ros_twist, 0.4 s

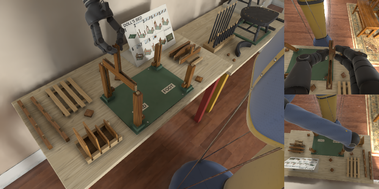R 680 -24 1206, -63 26 -73, 38 92 0, 12, tips 0 -17 176, 15 18 178, -15 18 178. Base. Camera 317 528 1694, 26 -59 -77, -91 -42 2

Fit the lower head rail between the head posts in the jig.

twist: {linear: {x: -0.001, y: 0.000, z: -0.023}, angular: {x: 0.00, y: 0.00, z: 0.00}}
gripper: {position: 0.000}
thumb: {thumb_x: 0.000, thumb_y: 0.000, thumb_z: 0.000}
index: {index_x: 0.000, index_y: 0.000, index_z: 0.000}
middle: {middle_x: 0.000, middle_y: 0.000, middle_z: 0.000}
cmd_vel: {linear: {x: 0.000, y: 0.000}, angular: {z: 0.000}}
